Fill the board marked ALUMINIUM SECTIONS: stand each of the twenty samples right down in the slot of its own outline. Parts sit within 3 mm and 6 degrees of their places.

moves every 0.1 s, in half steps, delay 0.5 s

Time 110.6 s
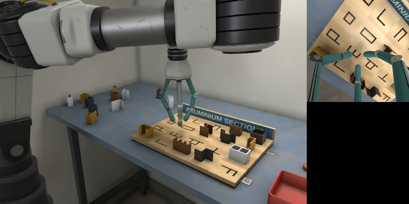C520 R518585436504600502583497445032t500478700i520511700m481511700e533502347

R344498561501544504500e476488661
R345498559501546504500e459488664
R347498561501544504500
R352498558501542504500
R369498550500538503500
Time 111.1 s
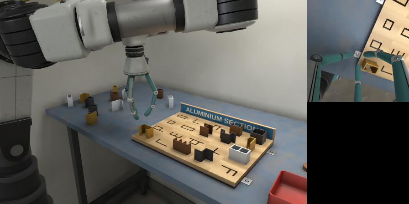C520 R485585450503600500561498421032t500478700i520511700m481511700e537497378

R392498541501532501500
R422498529501522501500
R449498519501514501500
R473498510501508501500
hold
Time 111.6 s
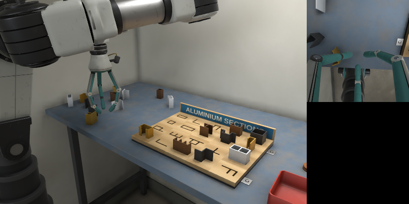C520 R452585463501600499533499405032t500478700i520511700m481511700e527494416

hold
hold
hold
R497504500
R497508500500498500500
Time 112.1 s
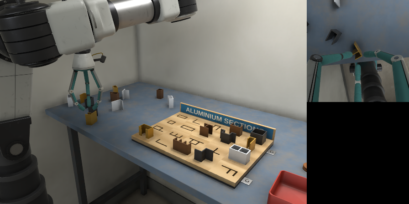C520 R439585469500600500519500402032t500478700i520511700m481511700e517494433

R500518500
R500526500
R499534499
R497534500e501516504
R497526500
R497518500
